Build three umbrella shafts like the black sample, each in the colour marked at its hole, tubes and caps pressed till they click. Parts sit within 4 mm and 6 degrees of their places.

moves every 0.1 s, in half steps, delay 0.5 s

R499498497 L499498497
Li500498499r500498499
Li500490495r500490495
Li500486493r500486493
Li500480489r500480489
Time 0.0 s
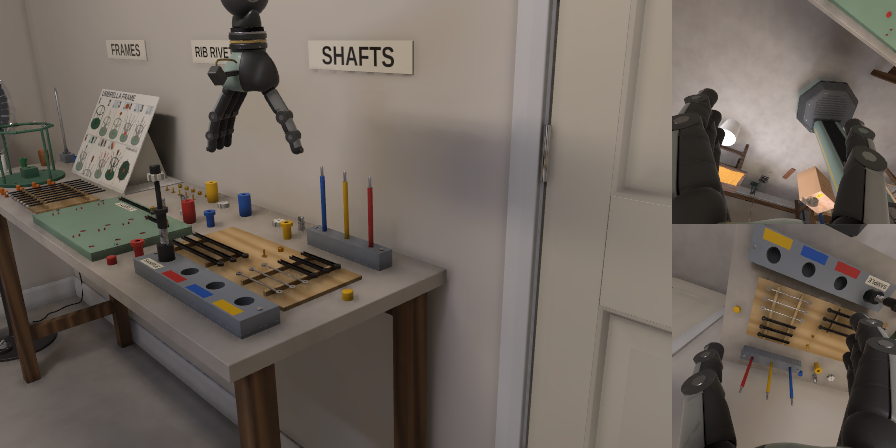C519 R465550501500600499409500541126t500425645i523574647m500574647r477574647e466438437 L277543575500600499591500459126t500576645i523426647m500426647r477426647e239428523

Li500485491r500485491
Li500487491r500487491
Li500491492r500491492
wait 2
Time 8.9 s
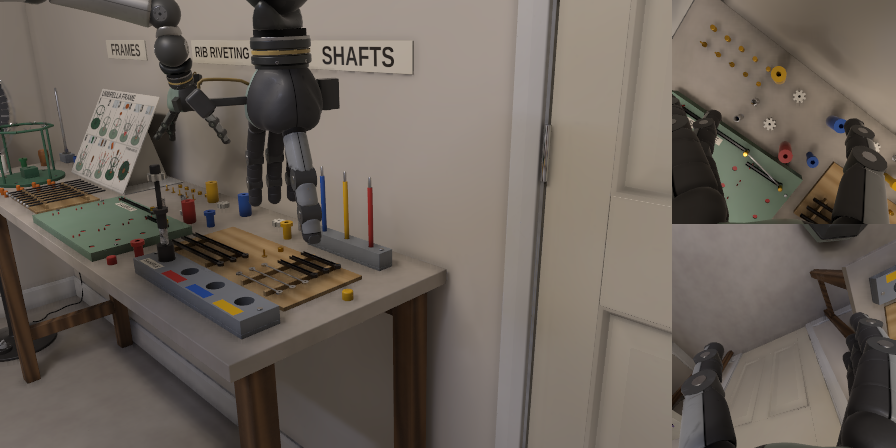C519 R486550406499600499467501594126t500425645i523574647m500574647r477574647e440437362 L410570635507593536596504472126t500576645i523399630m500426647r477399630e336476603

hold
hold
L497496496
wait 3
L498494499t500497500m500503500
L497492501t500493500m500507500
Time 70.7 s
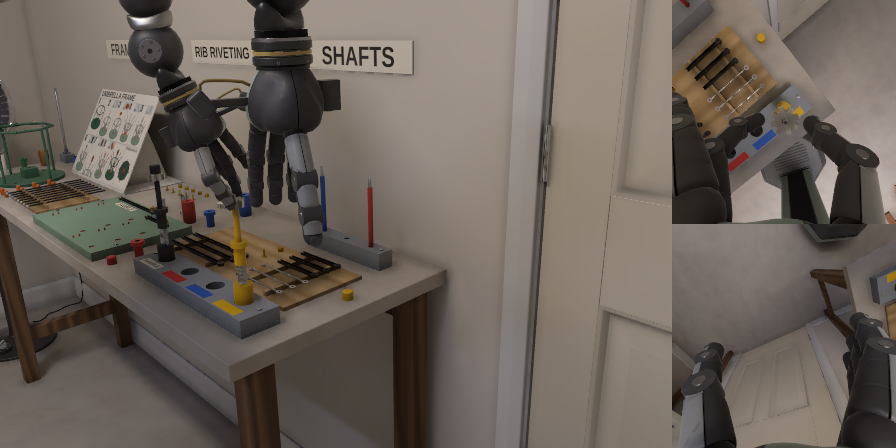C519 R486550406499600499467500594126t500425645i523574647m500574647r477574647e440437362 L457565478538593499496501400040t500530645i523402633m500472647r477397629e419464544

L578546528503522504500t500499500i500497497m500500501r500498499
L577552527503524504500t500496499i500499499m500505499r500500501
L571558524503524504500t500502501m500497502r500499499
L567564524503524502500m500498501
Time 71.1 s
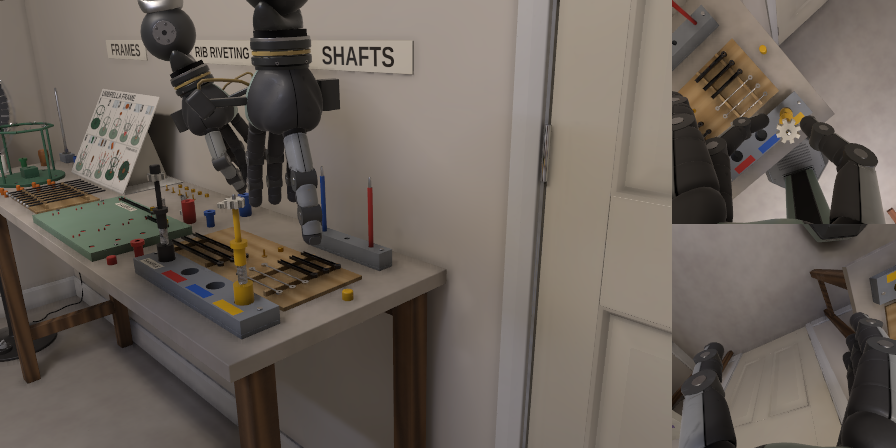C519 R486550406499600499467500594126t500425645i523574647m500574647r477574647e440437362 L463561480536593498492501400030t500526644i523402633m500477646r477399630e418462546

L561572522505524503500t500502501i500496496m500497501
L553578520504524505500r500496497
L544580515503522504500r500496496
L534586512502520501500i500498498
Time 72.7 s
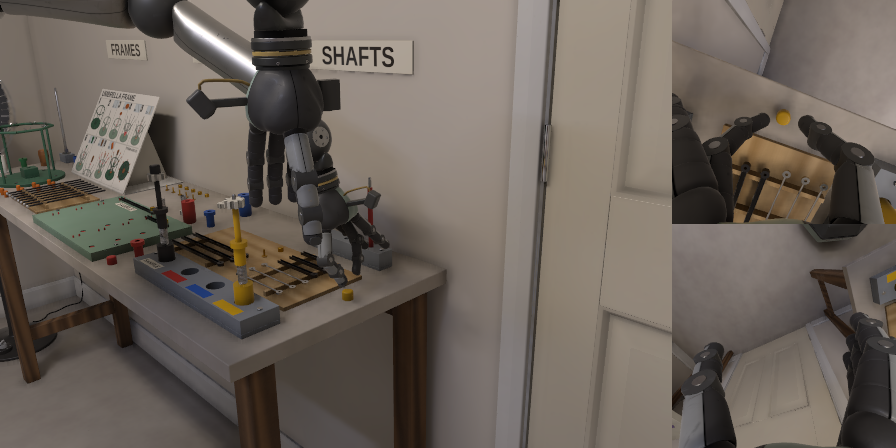C519 R486550406499600499467500594126t500425645i523574647m500574647r477574647e440437362 L500606492524597491448505415029t500524645i523399631m500477647r477397629e424495526

Li500498498
hold
L496502503
L493514505
L490526506
L490534506
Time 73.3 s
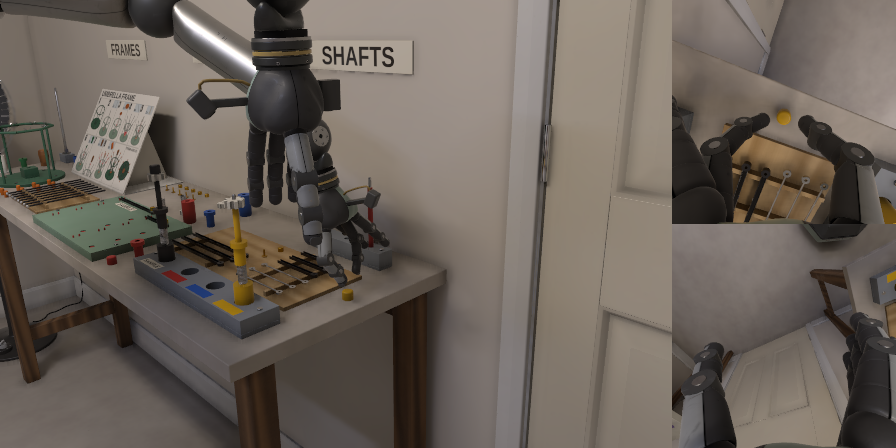C519 R486550406499600499467500594126t500425645i523574647m500574647r477574647e440437362 L500606492524597491448505415029t500524645i523398629m500477647r477397629e424495526

L494534503t500497500m500503500
L496528503t500495500m500506500
L497518501t500495500
L497508501t500495500m500506500
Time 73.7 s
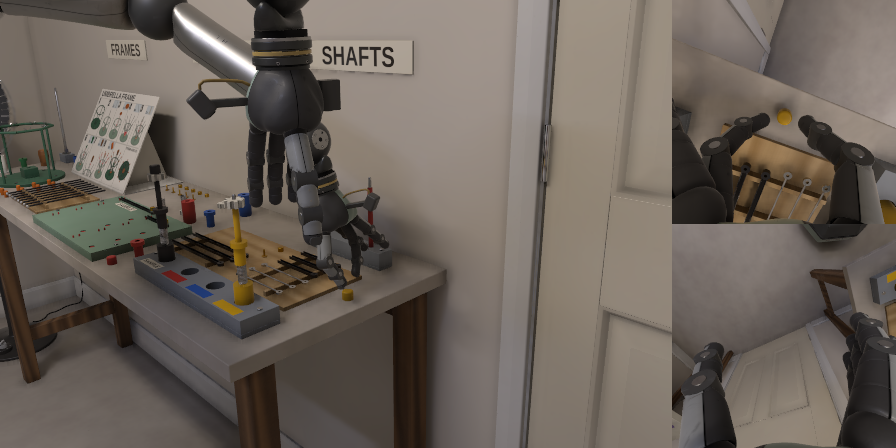C519 R486550406499600499467500594126t500425645i523574647m500574647r477574647e440437362 L500608493524597491448505415029t500524645i523397629m500477647r477397629e424496526

L498508503501500498500t500496500m500506500
L497508505t500496500m500506500
Lt500499500m500503499
Lt500495498i500503503m500509496r500503502
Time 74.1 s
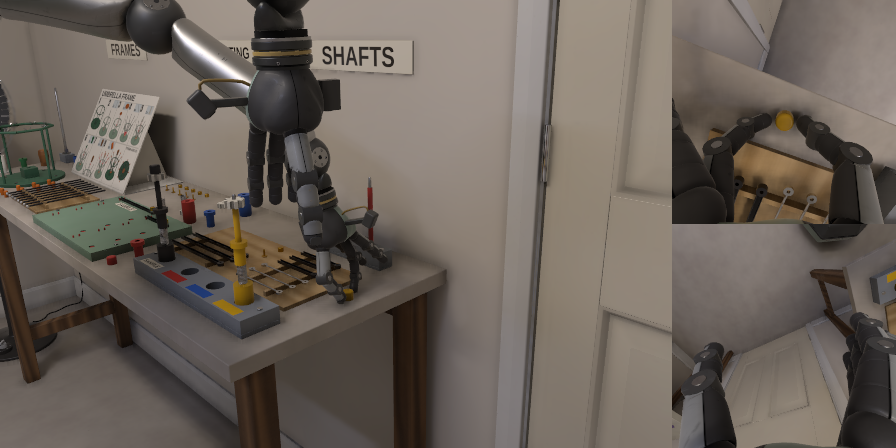C519 R486550406499600499467500594126t500425645i523574647m500574647r477574647e440437362 L499614493524597490447504415021t500521645i523397629m500482647r477397629e423501523

L499500506t500491497i500506505m500515493r500506505
L497478505t500488496i500506505m500517492r500506505
L495448504i500506505m500516493r500506505
L488414498t500492498i500506505m500511496r500506505
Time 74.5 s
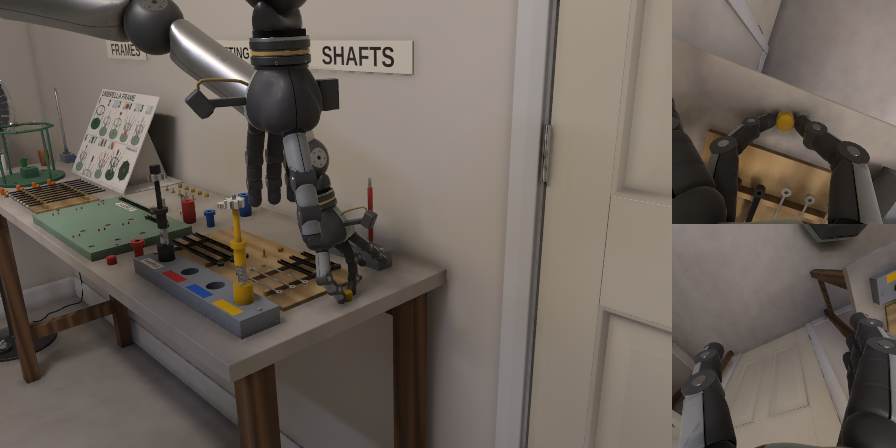C519 R486550406499600499467500594126t500425645i523574647m500574647r477574647e440437362 L499614493524596490447504415016t500519645i523397629m500485647r477397629e423502524

L475394495t500495499i500506505m500506498r500507505
L466388490i500507505m500507497r500507504
L457394487t500493498i500504503m500509497r500507504
L446400486t500492497m500512495r500507504
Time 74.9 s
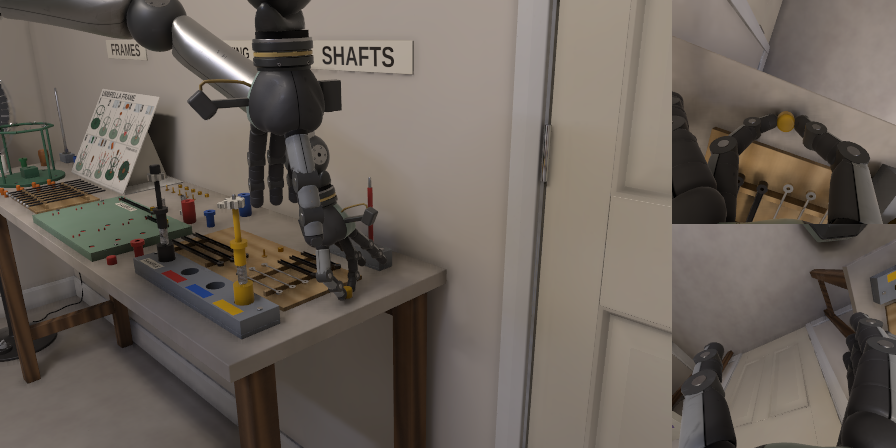C519 R486551406499600499466500594126t500425645i523574647m500574647r477574647e440437362 L499612493524597491448505415014t500519644i523402633m500487646r477403634e423500525

L438410484t500491497i500502501m500513495r500507504
L428414481t500490496i500501501m500515494r500507504
L419420478t500489496m500517493r500506503
L413430475i500502501
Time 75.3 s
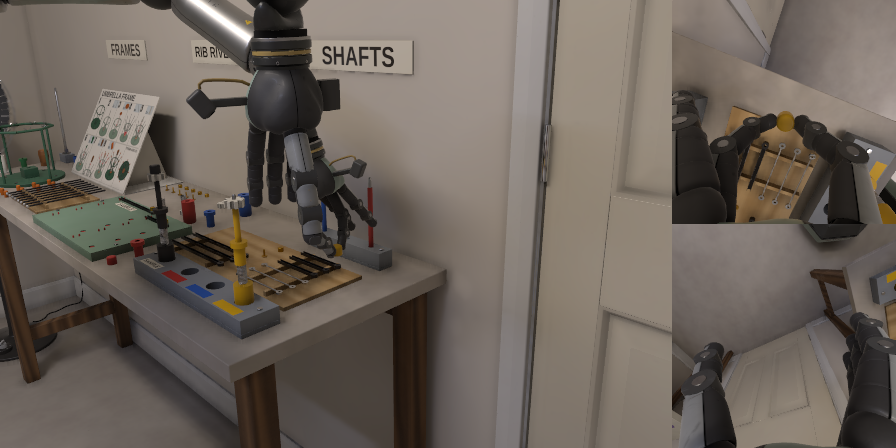C519 R486550406499600499467500594126t500425645i523574647m500574647r477574647e440437362 L494590492525596491448506415015t500519645i523409639m500486646r477411639e423483535

L408440472i500501501r500503501
L405454472i500501501
L411470475i500502501
L435492482i500500499m500516493
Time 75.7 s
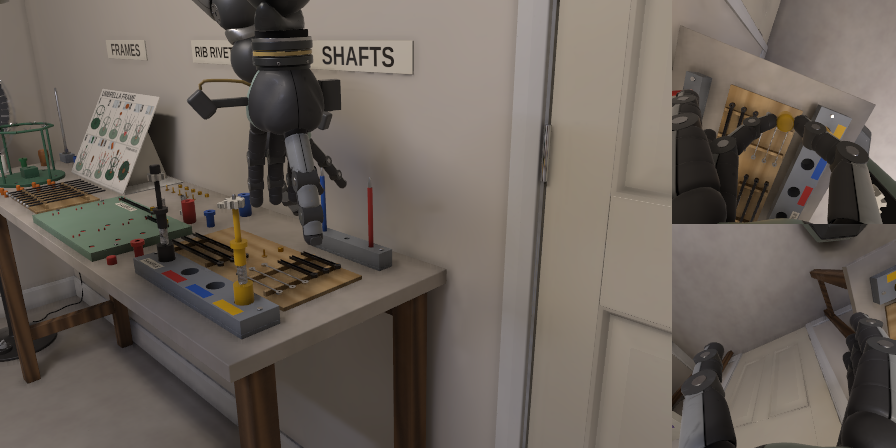C519 R486550406499600499467500594126t500425645i523574647m500574647r477574647e440437362 L479569487525596491448506415014t500518644i523411640m500486646r477419644e418464546

L460506489t500490496m500514494
L481508496t500492497m500513495
Lt500495498m500507497
Lt500496499i500494496m500507498r500498499
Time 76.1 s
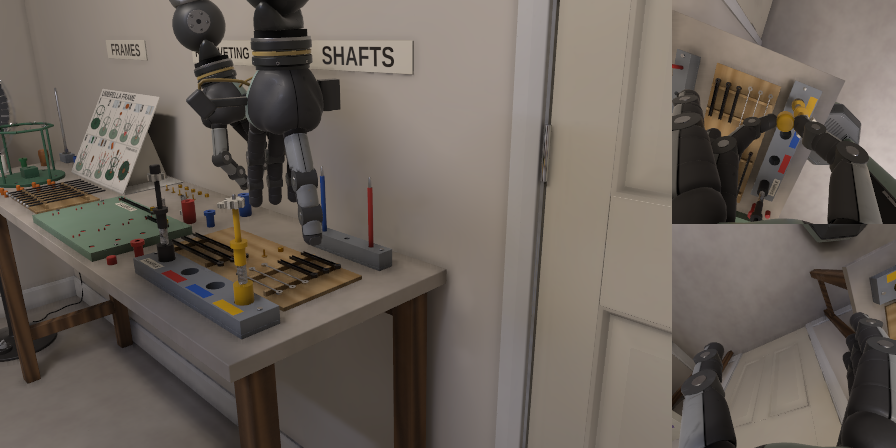C519 R486550406499600499467500594126t500425645i523574647m500574647r477574647e440437362 L462559482525596491448506415014t500518644i523412641m500486646r477422645e415457549

L496498500i500493496r500497499
L498498499
L501498498i500494496r500497499
L506500497
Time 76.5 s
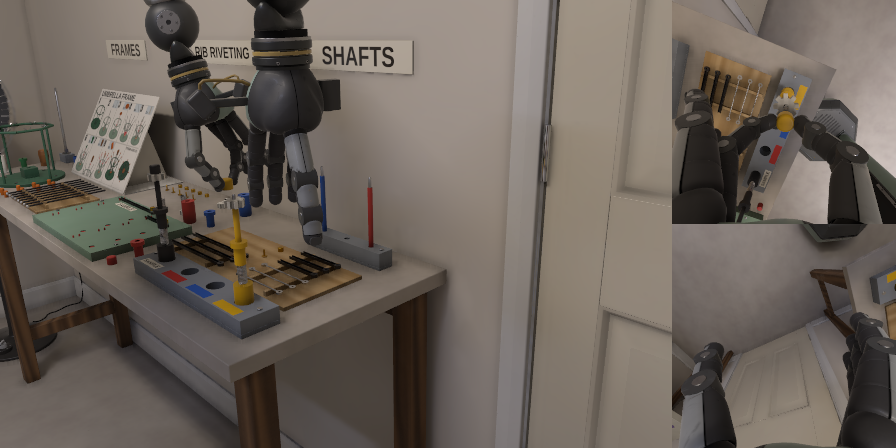C519 R486550406499600499467500594126t500425645i523574647m500574647r477574647e440437362 L455560480525596491448505415014t500518644i523417643m500486646r477423645e415456549

L507500495
L506502497
L504504497t500495498i500501500
L500506500
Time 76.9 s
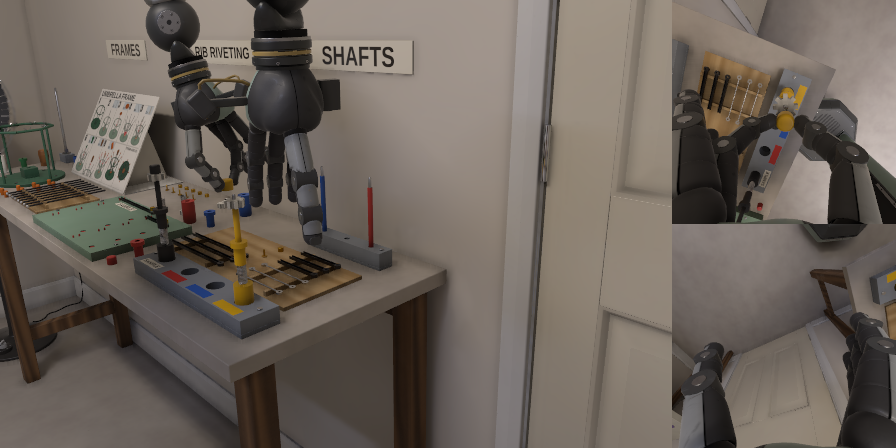C519 R486550406499600499467500594126t500425645i523574647m500574647r477574647e440437362 L455560480525597491448505415015t500519645i523411640m500486647r477420644e415456549

L499508502i500502501
L497508501i500504503
L497508501i500505503
L497506501i500503502
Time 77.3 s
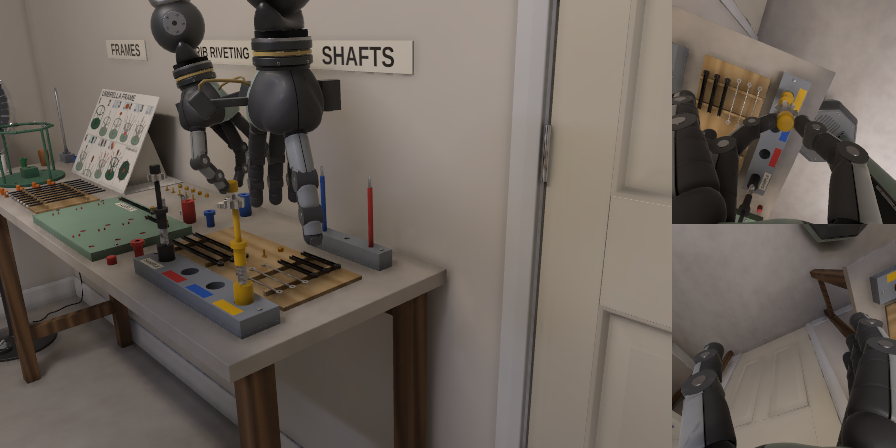C519 R486550406499600499467500594126t500425645i523574647m500574647r477574647e440437362 L457560478524597491448505415015t500519645i523410639m500486647r477418643e416457547

L497504501i500500499
Li500501500
hold
Li500503502
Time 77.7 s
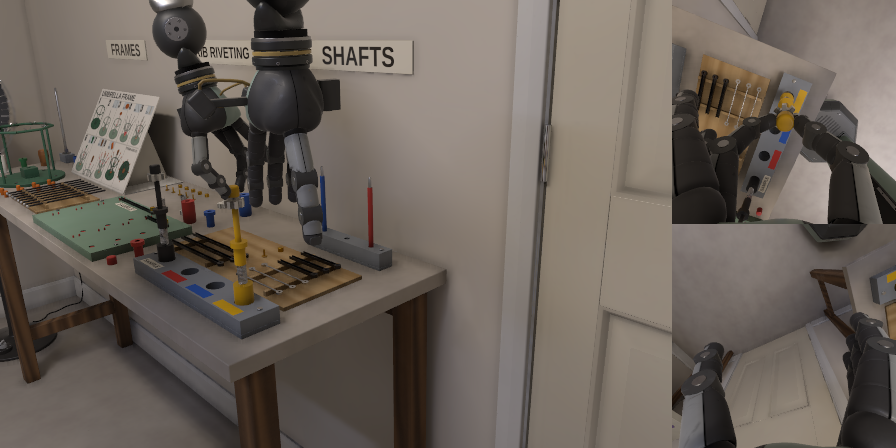C519 R486550406499600499467500594126t500425645i523574647m500574647r477574647e440437362 L457562478524597491448505415015t500519644i523412640m500486647r477418643e416458547

hold
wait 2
L499500502
hold
hold
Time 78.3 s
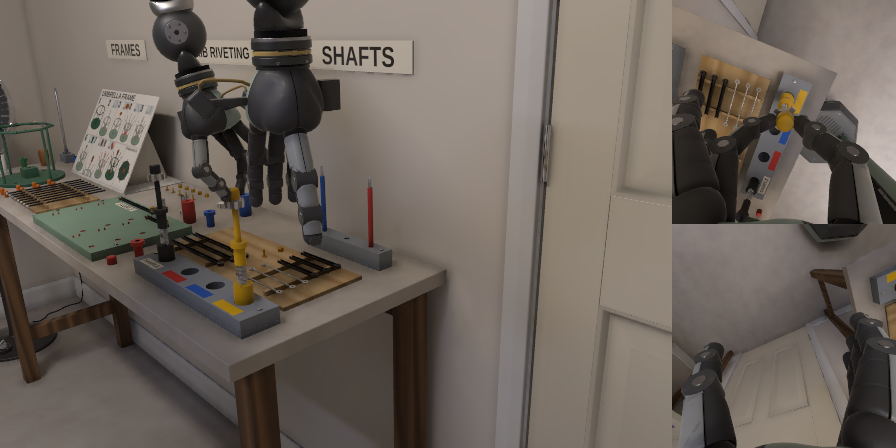C519 R486550406499600499467500594126t500425645i523574647m500574647r477574647e440437362 L457563478524597491448505415015t500519644i523416642m500486647r477418643e416459547

hold
Lt500498499m500503499
Lt500501500m500499500
hold
Lt500501500m500499500
Lt500501500m500499500
Lt500503500m500498500
Lt500505500m500496500
Lt500504500i500496498m500496500r500496498
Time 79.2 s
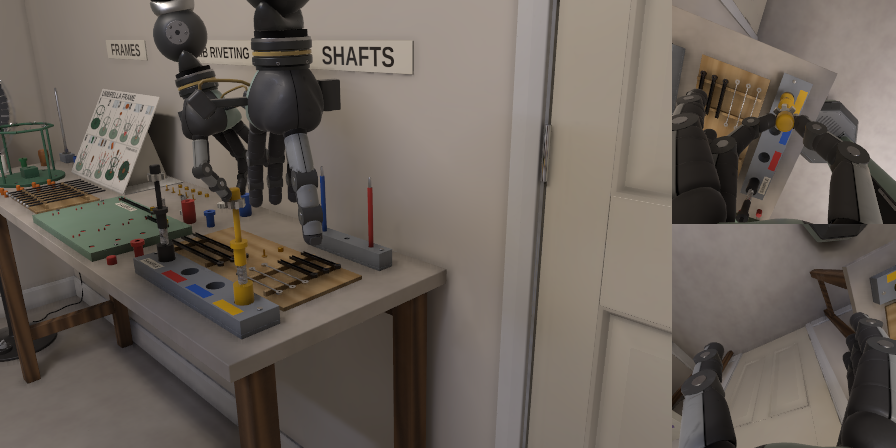C519 R486550406499600499467500594126t500425645i523574647m500574647r477574647e440437362 L457563478524597491448505415017t500519644i523418643m500484647r477418643e416459547

Li500488493m500496499r500488493
Lt500500501i500487492r500487491
Li500490493m500498500r500486490
Lt500499500i500494495r500490492
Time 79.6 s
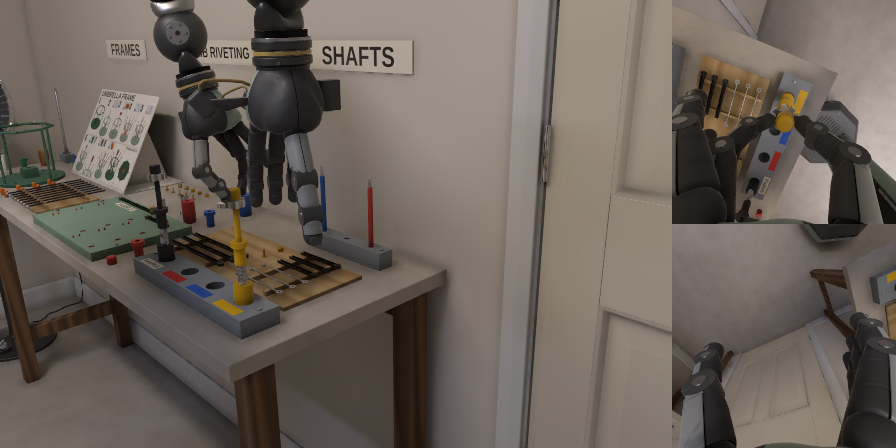C519 R486550406499600499467500594126t500425645i523574647m500574647r477574647e440437362 L457563478524597491448505415022t500522644i523418643m500482647r477418643e417459547

Li500496497r500492494
Li500495496
hold
Lt500499500i500494495m500501500
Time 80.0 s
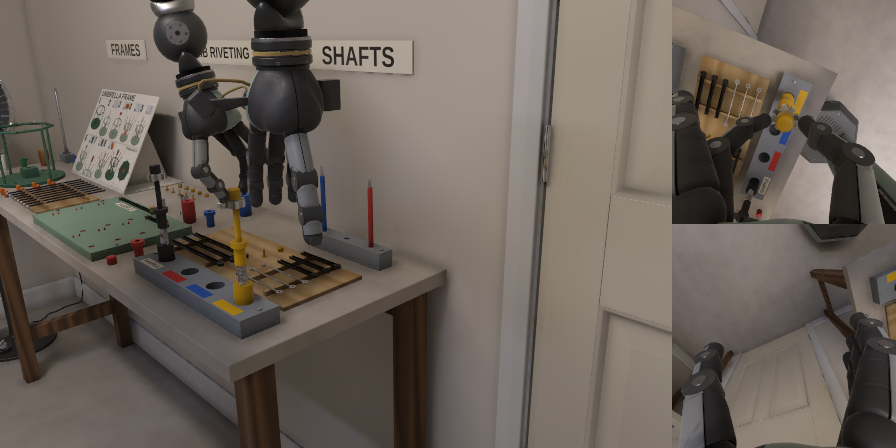C519 R486550406499600499467500594126t500425645i523574647m500574647r477574647e440437362 L457563478524597491448505415027t500524645i523406637m500479646r477408637e417459547

L496492500501500498500t500496500m500505500
L496484500505498496500
L496480500507498495500t500496500m500505500
L496480500507498495500t500496500m500506500
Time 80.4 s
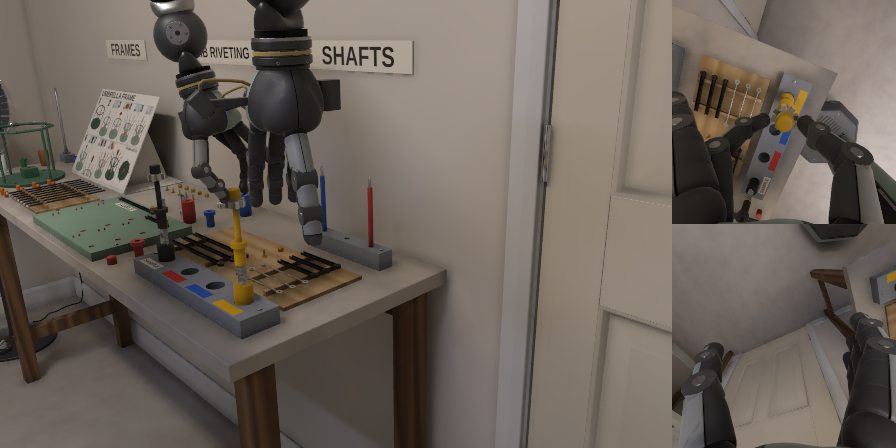C519 R486550406499600499467500594126t500425645i523574647m500574647r477574647e440437362 L457563478524597491448505415027t500523645i523402633m500478647r477398629e417459547

Lt500496500m500505500
L495498502t500496500m500506500
L496502503t500496500m500506500
L497502501t500496500m500506500
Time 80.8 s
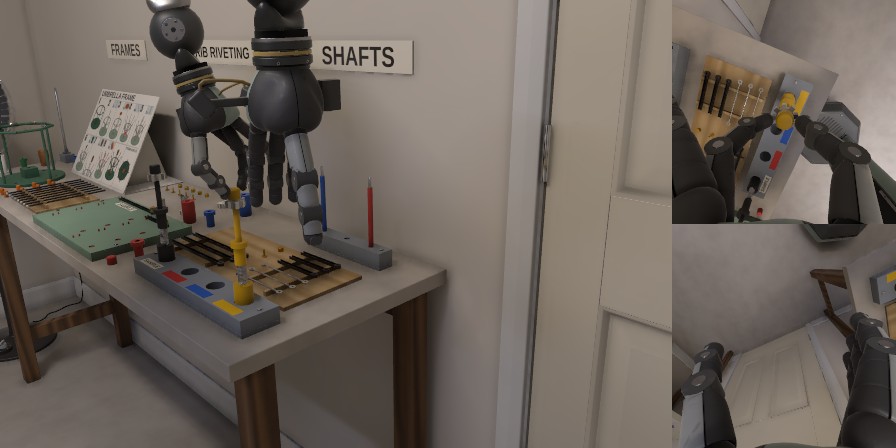C519 R486550406499600499467500594126t500425645i523574647m500574647r477574647e440437362 L457561478527596494449509415020t500520645i523398630m500482647r477398629e417457545

L497502501t500496500m500506499
L497504501t500496500m500506499
L497506501t500495500m500501499
L496510503t500495500
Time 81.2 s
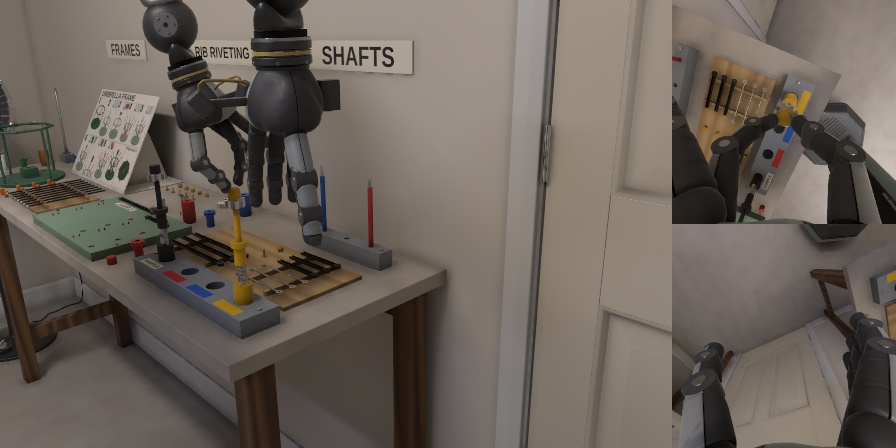C519 R486550406499600499467500594126t500425645i523574647m500574647r477574647e440437362 L457560478528596496449511415010t500516645i523398630m500488647r477398629e417455544

L496514503t500495500m500501499
L496516503t500495500m500502499
L496520503t500498499m500506498
L498522503t500495497i500502501m500513495r500502502
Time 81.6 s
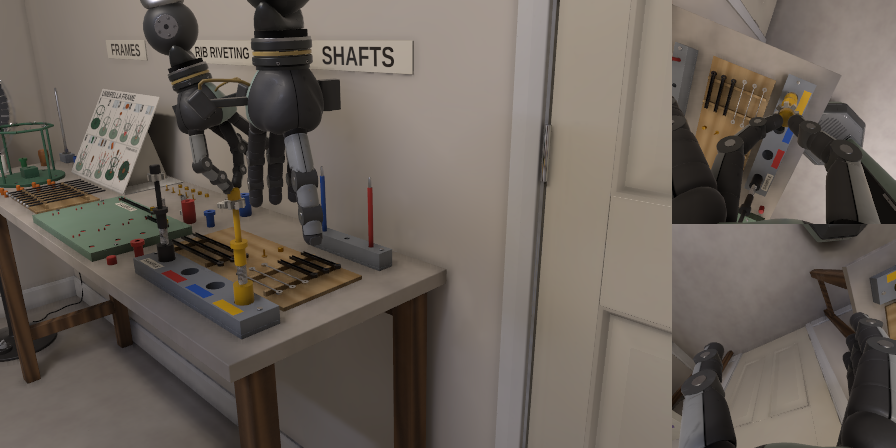C519 R486550406499600499467500594126t500425645i523574647m500574647r477574647e440437362 L457560478528596496449511415004t500513645i523398630m500491647r477398629e417456544

L497526505t500492496i500505504m500520492r500505504
L495528504t500491496i500508506m500522491r500508506
L495526504i500507505r500507505
Li500504503r500506505
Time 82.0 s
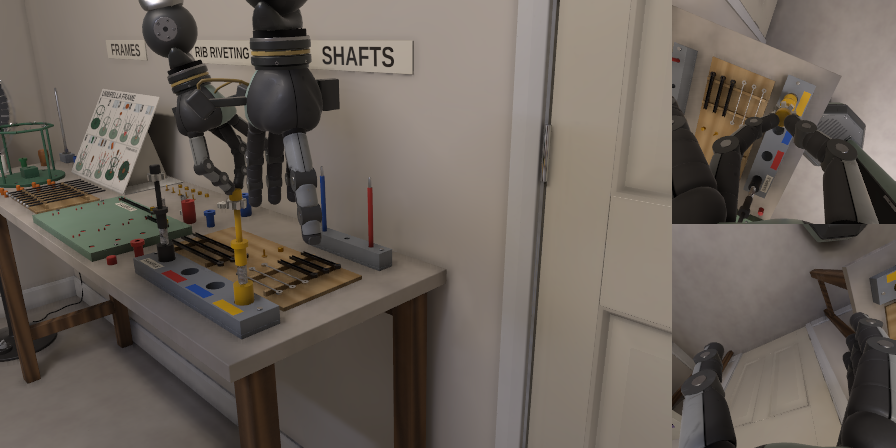C519 R486550406499600499467500594126t500425645i523574647m500574647r477574647e440437362 L457561478529596496449511415004t500509645i523398630m500487647r477398629e417457544

Li500501501r500507504
hold
Li500499499r500507504
L494510506r500507504
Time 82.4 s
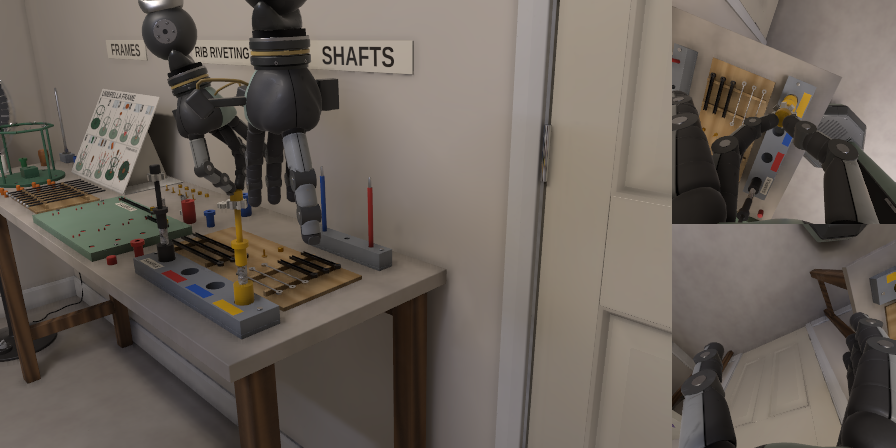C519 R486550406499600499467500594126t500425645i523574647m500574647r477574647e440437362 L457561478529595496449512414003t500508643i523409639m500487647r477405635e417457543

L494490506r500507504
L495470513499498502500t500497498i500497498m500515493r500501500
L493454526500494500500t500509500i500492494m500497498r500489493
L486456554498490499500t500521502i500490493m500479502r500486492
